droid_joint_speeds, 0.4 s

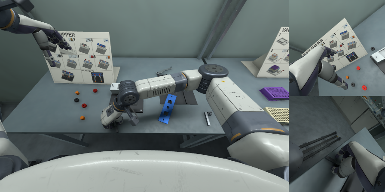R joints 78 8 -94 113 84 -53 -12, 280 149 15, 0 0 -100, -42 91 0, 17, tips 15 24 124, 15 70 125, 7 43 68, -10 40 60, -22 40 55. L joints 63 59 -18 119 70 -113 37, 472 337 277, 0 0 -100, -100 0 0, 96, tips 15 12 123, 21 -106 124, 4 -106 125, -13 -107 122, -28 -104 102. Torso joints 641. Camera 122 1 492, 58 1 -82, 1 -100 0

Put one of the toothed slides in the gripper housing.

[0.06, 0.00, 0.06, 0.03, 0.07, -0.04, 0.03, 0.81, 0.000, 0.000, 0.000, 0.000, 0.000, 0.000, 0.000, -0.001, 0.010, 0.000, 0.000, 0.004, 0.000, -0.001, 0.006, 0.00, 0.00, 0.00, 0.00, 0.00, 0.00, 0.00, 0.00, 0.000, 0.000, 0.000, 0.000, 0.000, 0.000, 0.000, 0.000, 0.000, 0.000, 0.000, 0.000, 0.000, 0.000, 0.000, 0.000]
